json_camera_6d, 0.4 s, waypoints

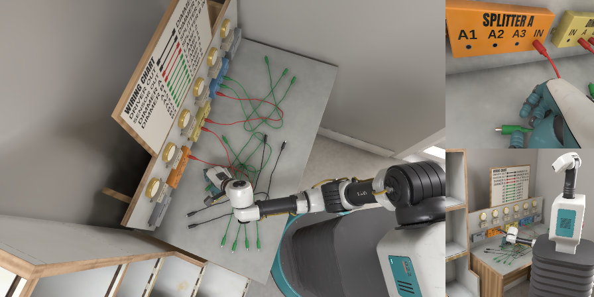R -52 139 1218, -27 42 87, -41 -86 29, 10, tips 17 29 106, 18 65 108, 7 44 74, -10 40 66, -21 39 59. Base. Camera 1985, -6 -28 -96
{"arm": {"position": [-0.052, 0.139, 1.218], "rotation": [-0.869, 0.279, -0.409, -0.412, -0.865, 0.287], "gripper": 0.010, "thumb": [0.017, 0.029, 0.106], "index": [0.018, 0.065, 0.108], "middle": [0.007, 0.044, 0.074], "ring": [-0.010, 0.040, 0.066], "little": [-0.021, 0.039, 0.059]}, "base": [0.000, 0.000, 0.000]}

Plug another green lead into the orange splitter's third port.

{"arm": {"position": [-0.055, 0.140, 1.220], "rotation": [-0.889, 0.240, -0.390, -0.364, -0.887, 0.285], "gripper": 0.010, "thumb": [0.017, 0.029, 0.106], "index": [0.017, 0.065, 0.108], "middle": [0.007, 0.044, 0.073], "ring": [-0.010, 0.040, 0.066], "little": [-0.021, 0.039, 0.059]}, "base": [0.000, 0.000, 0.000]}
